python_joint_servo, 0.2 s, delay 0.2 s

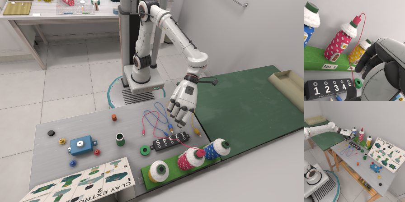R joints -15 -3 106 -78 63 66, 655 -12 127, 28 -25 -93, 72 -59 37, 23, tips 24 36 155, 24 98 156, 9 62 106, -14 57 94, -30 56 85. Torso joints 154. Base. Camera 860 -307 698, -50 30 -81, 34 93 13
arm.servo_j([-0.269, -0.051, 1.856, -1.364, 1.099, 1.149])
arm.gripper.move(0.023)
arm.move_thumb(0.024, 0.036, 0.155)
arm.move_index(0.024, 0.098, 0.156)
arm.move_middle(0.009, 0.062, 0.106)
arm.move_ring(-0.014, 0.057, 0.094)
arm.move_little(-0.030, 0.056, 0.085)
torso.move(0.154)
base.move(0.000, 0.000, 0.000)

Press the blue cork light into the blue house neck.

arm.servo_j([-0.241, -0.086, 1.927, -1.250, 1.112, 1.363])
arm.move_thumb(0.024, 0.035, 0.155)
arm.move_index(0.023, 0.098, 0.156)
